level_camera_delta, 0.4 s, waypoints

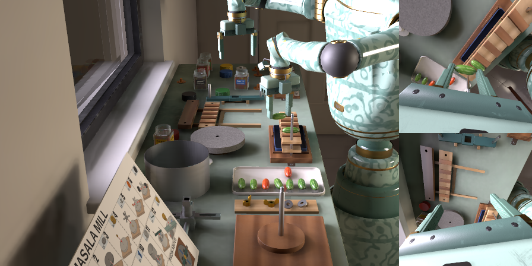R 117 524 1906, 0 100 -1, 96 0 29, 110. L 224 627 1575, -1 100 0, 95 1 32, 51. Base. Camera 774, -2 40 92, 100 4 0

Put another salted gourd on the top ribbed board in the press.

R500500500 L544520549500548499498 B500500500
